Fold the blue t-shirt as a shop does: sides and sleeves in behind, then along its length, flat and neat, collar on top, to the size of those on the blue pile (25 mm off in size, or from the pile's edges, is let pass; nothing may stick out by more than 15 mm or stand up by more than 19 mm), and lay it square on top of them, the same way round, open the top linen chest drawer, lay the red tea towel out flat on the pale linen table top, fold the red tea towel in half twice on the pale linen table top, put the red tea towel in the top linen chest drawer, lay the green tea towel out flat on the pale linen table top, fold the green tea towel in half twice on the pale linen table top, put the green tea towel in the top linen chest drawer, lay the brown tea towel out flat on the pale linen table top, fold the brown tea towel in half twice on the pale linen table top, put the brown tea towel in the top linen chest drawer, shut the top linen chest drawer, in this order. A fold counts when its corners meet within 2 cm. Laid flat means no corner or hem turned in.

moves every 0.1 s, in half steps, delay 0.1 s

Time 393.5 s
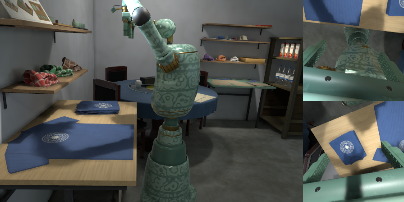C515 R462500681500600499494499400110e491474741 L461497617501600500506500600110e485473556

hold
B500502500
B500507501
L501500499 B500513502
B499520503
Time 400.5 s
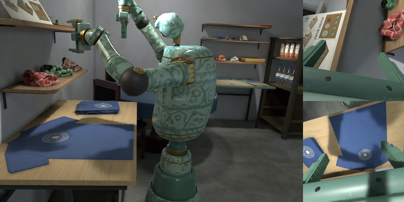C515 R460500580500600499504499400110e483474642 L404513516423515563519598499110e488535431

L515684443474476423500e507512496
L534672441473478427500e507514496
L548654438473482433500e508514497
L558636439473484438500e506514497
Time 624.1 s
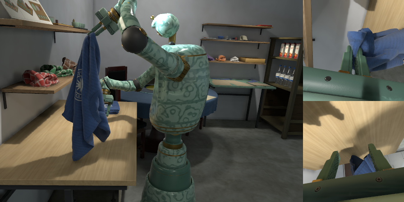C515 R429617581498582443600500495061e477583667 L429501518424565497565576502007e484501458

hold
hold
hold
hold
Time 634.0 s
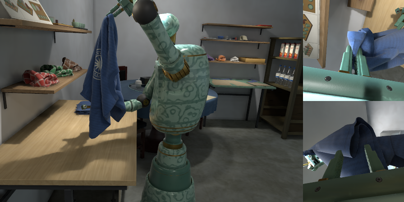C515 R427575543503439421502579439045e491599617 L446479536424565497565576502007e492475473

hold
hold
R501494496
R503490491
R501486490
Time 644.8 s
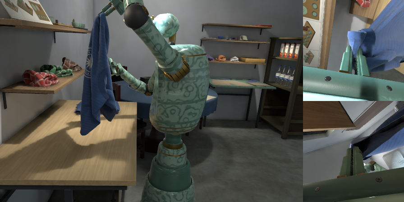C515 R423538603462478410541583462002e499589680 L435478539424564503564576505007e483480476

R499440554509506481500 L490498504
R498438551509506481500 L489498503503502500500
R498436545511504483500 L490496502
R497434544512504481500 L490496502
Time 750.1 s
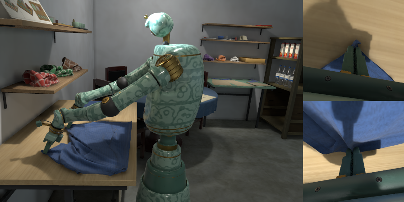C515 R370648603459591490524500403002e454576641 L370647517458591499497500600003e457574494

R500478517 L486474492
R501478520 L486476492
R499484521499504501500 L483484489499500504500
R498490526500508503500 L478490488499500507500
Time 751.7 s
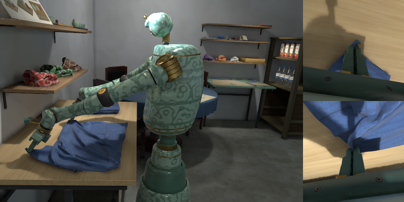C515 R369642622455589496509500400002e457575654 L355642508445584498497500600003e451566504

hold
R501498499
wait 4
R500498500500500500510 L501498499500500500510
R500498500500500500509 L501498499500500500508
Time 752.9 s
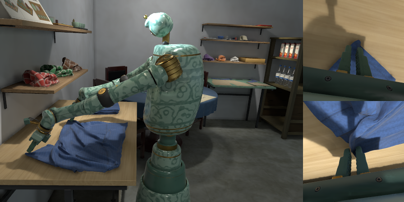C515 R369642621455589495509500400011e457575654 L355642508445584498497500600013e451567504

L500498500
hold
R504490501 L503492500
R507474501 L507478501
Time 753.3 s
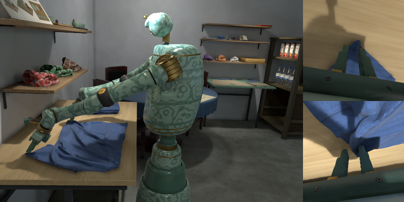C515 R369642621455589495509500400022e457575655 L355641508445584498497500600022e451567502

R513458501 L514462500
R518448501 L521448498e518502420
R523450502503496497500 L530450498497506497500e516494427
R526462505506484494500 L535458498494516492500
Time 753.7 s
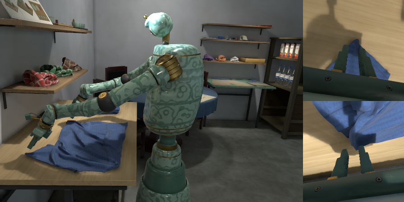C515 R372633622455589496509500400022e459573661 L358633508445584498497501600022e455568487

R528472508511474491503 L541466495491524486503
R533476509512470490500 L546466489490528485500
R538476509512468490500 L555466483490530485500
R541478512511468488500 L562468479488530486500
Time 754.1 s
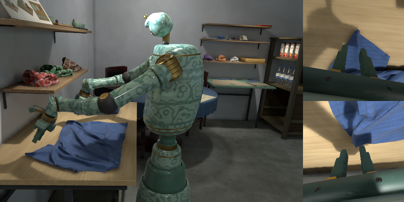C515 R379627623462592495528506404025e460570667 L367626506453588501514507599025e459566475

R543480513511470488500 L567470476488528486500
R544482514512470490500 L571472474490528485500
R547484517512470490504 L576474470490530485504
R549486516511470488500 L578478470488530483500
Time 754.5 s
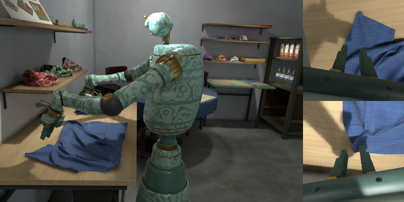C515 R388623626470595495549511413025e462566673 L381619501462592502535512593025e466563462

R549488516511470488504 L578482470488530483504
R549492516511470488500 L577484471490528485500
R547494514512468490500 L579488472490528485500
R547496512512468490500 L579492475488528483500
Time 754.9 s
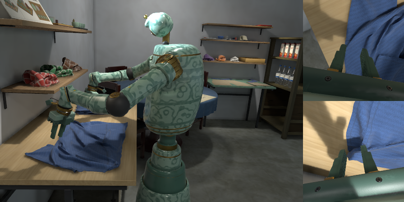C515 R398621629478597497567513427031e465564678 L398616495472596501555515582031e474559452

R546498510510470490500 L576496481490530485500
R543500510507468490500 L573500484494532486500
R543502507505466491500 L575502485495534487503
R541502506503468491500 L575502485497534489500
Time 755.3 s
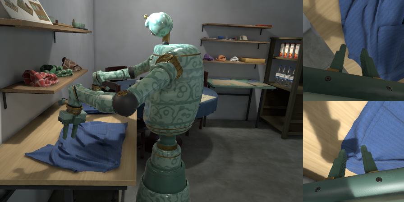C515 R407620631485599499583512446031e468562682 L414615491481598500573514567032e481555445

R541502506503468491500 L576502487497534489500
R541504506504468493500 L575504488497534489500
R541506506504466493500 L577506488496536490500
R543508505503466491500 L580508488498534490500
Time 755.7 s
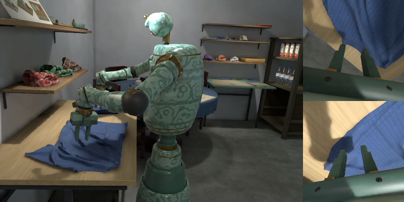C515 R415621633490600498594508468031e472561685 L430615488488599501588510546034e491552439

R543508505503468491500 L580508488498534490500
R543510505504468493500 L580512491497534489500
R543512505504468493500 L580514491497534489500
R541514506504468493500 L580518491496534490500
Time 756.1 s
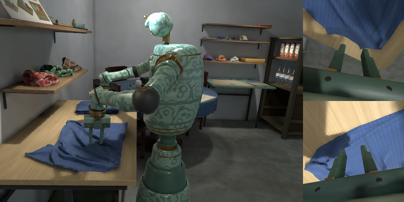C515 R424623634497600499600503492031e475561688 L447617486495600501597504523034e500548435

R534512505503474494500 L568516493497528492500
R518508501500486497500 L535508498
hold
L500500500
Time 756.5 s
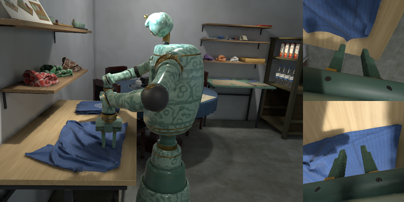C515 R430625634500600500600500507031e477561689 L458620485500600500600500507034e504546433

hold
R501508493500498500500 L509516505
R499528477500494500500 L526550519
R501544467500492500500 L535572527
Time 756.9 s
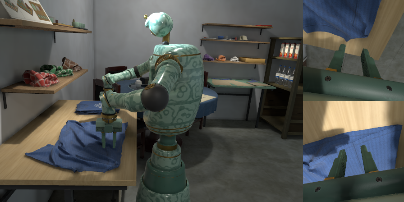C515 R430627633500600500600500508031e476563687 L459623486500600500600500507034e504549434

R501548467500492500500 L532572527
R501546476500492500500 L525564521
R501544484 L519554515e492526512
R501542487500496500500 L512546511
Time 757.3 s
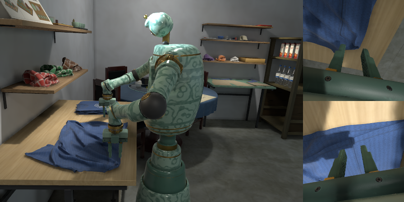C515 R430637627501600500599499514031e474569682 L465638491500600500600500507034e502556436

R501538493 L507538507
R500530494 L506528506
R501516499 L503512503
hold
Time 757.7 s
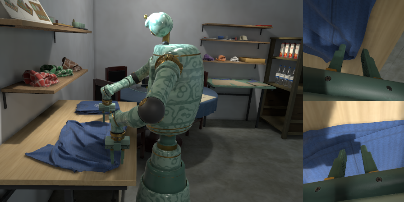C515 R430644626501600500599499515031e474572680 L467645493500600500600500507034e502559438

hold
hold
R500510500 L501510499
R500520500 L501520499
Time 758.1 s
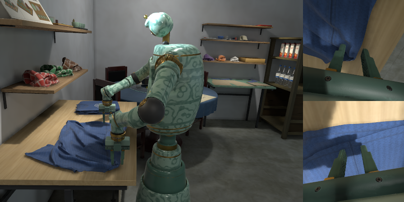C515 R430645626501600500599499515031e474573680 L466645493500600500600500507034e502560438

R500520500 L501520501
R500512500 L500512500
L500506500
R500502500499500501497
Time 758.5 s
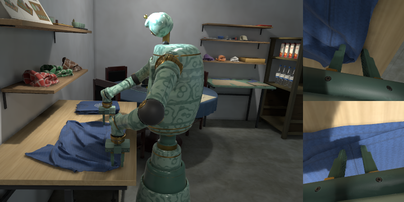C515 R430648626501600500599499515031e475574679 L467648493500600500600500508033e502561438

hold
R500500500
hold
hold
R500500500500500500497 L500506500499500499496
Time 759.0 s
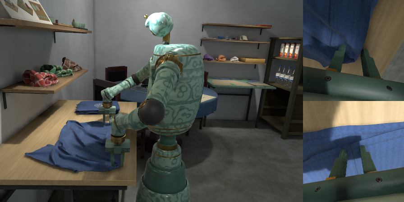C515 R430648626500600499599500515028e475574679 L467648493499600500600501508033e502561438

R500500500500500500508
hold
L503506500
hold
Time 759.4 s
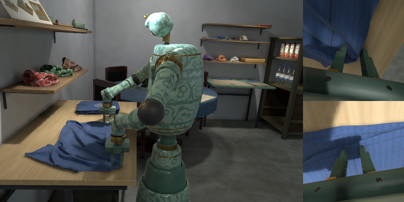C515 R430648626500600499599500515026e475574679 L466648493499600500600501508029e502561438

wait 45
R500500500500500500496 L503506500501502499495
hold
L503506500500500497497
hold
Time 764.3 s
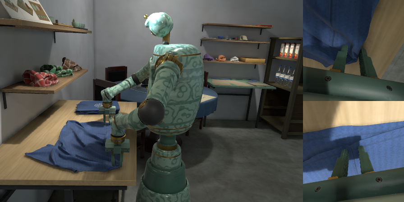C515 R430648626500600499599500515022e475574679 L466648493499600500600501507022e502561438

hold
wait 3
L504506498500500497503
hold
L503506500500500500497
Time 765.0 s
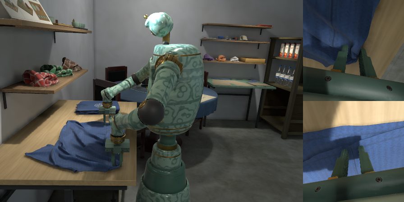C515 R430648626500600499599500515022e475574679 L466648493500600500600500507025e502561438

hold
hold
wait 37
R500500500501500501495 L503506500500500497497
hold
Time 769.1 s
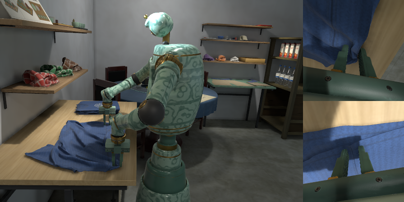C515 R430648626500600499599500515022e475574679 L466648493499600500600501507023e502561438

hold
hold
R501500499500500500496 L504506498499500499494
hold
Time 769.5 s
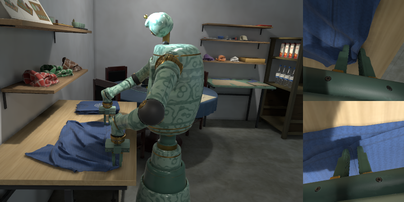C515 R430648626500600500599500515013e475574679 L466648493499600500600501507015e502561438

hold
R500500500
R500500500499500499496 L503506500500500497495
hold
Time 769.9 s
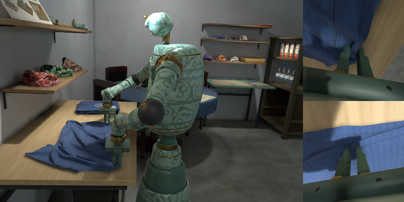C515 R430648626500600499599500515008e475574679 L466648493499600500600501507011e502561438

hold
hold
R500500500501500501497 L504506498500500497496
hold
R500500500500500500505
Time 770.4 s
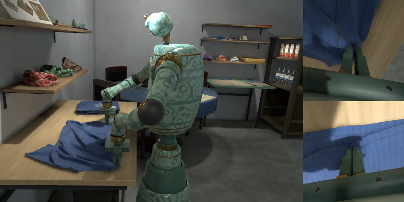C515 R430648626500600500599500515002e475574679 L466648493500600500600500507006e502561438

hold
R500500500500500500495
hold
hold
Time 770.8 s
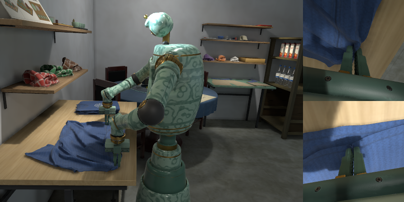C515 R430648626500600500599500515001e475574679 L466648493500600500600500507006e502561438

hold
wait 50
R504458507501512499500 L494478494500504500500
R507418515500522500500 L484448491500508500500
R505402518500518503500 L474436489499506504495
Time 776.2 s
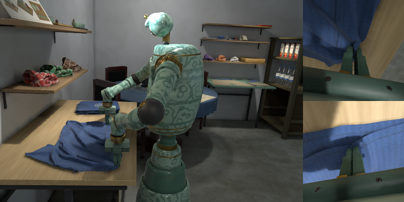C515 R430643627500600500600500510001e475570683 L465645492500600500600500506005e502558437

R502410518500510506500 L470440494499502510500
R496414516499504507500 L463446492500500511500
R493416513499500507500 L462448491500500511500
R492420512500500508500 L457452493499500513500
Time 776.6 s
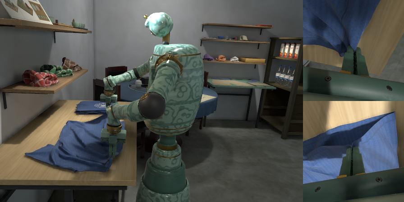C515 R430624630495600499600505503001e476561689 L458632490493600500600507504003e502553435

R489422512500500508500 L455454493499500513500
R489426512500500508500 L453454491499500513500
R488426510502500507500 L452454490499500513500
R486428509500500508500 L452454493499500513500
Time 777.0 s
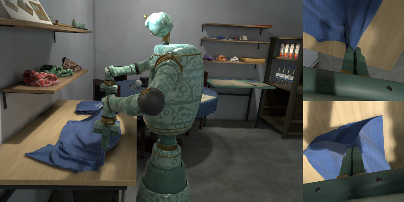C515 R428608633488599499599512503001e476553692 L449623489484599499599516504003e501550435

R486428509500500508500 L449450493500500514500
R483428509500500511500 L449446493500500517500
R479426508500500517500 L447444491501500520500
R472426506499500521500 L445442492499500521500
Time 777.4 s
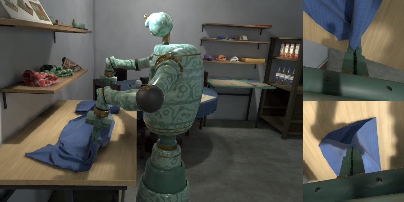C515 R424592634480598499598520504001e476546694 L438612487474596499596526504003e500547434

R468426505499500524500 L442436492498500526500
R465426505499500524500 L440434493498500526500
R461426507499500524500 L439430492499500527500
R456426505499500524500 L439432492501500525500
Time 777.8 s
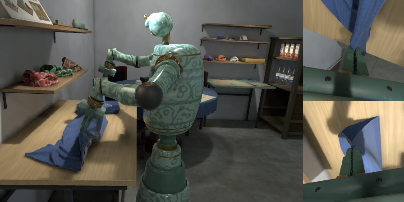C515 R417576635464593498593536503001e475542695 L425598485457591498590543503003e498545434

R455426504499500527500 L438432490499500527500
R453428503499500527500 L436430492498500526500
R455430501499500524500 L438430493498500526500
R455428504499500524500 L439430495499500524500
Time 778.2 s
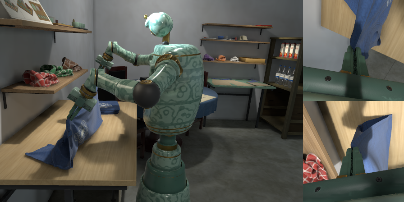C515 R407561636448585498585552503001e473539693 L411584483442581498581558503003e495544435

R458430504499500527500 L442434494499500524500
R459430502499500527500 L445434494499500521500
R459430502499502527500 L443434496501500520500
R459432502499502524500 L443436496499500518500e469490512
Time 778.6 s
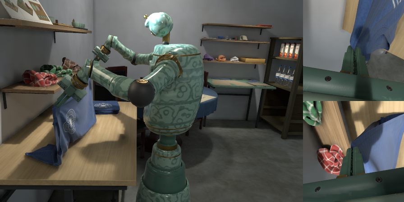C515 R398546637433574497574567503001e470537692 L399570482430571498571570502003e490544437

R458432501499500524500 L443436496499500518500e468490514
R459434502499500524500 L446436496500500517500
R459432502499500527500 L448438494500498517500
R460432501499500527500 L446438496499498518500
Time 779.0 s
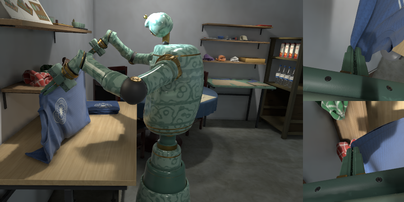C515 R388532637422562497562578502001e466536689 L386557481422563498563578502003e483542440

R460434501499500527500 L446438499499500518500
R459436502499500527500 L448438497499500518500
R460440501499500524500 L452442496499500516500
R477462501499500516500 L472464498499500510500
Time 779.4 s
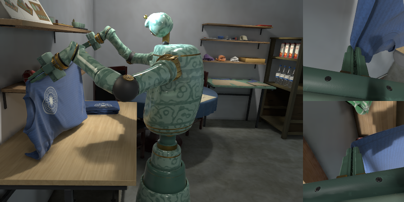C515 R379519637412547497547588502001e462535685 L375544480415553497553585502003e476541445

L492486500
hold
L503498500
hold
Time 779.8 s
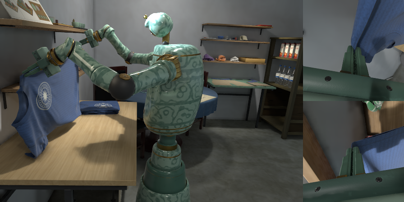C515 R377516637410543496543590501001e462536685 L372541480414550497550586501003e475541445

hold
hold
R501498501
hold
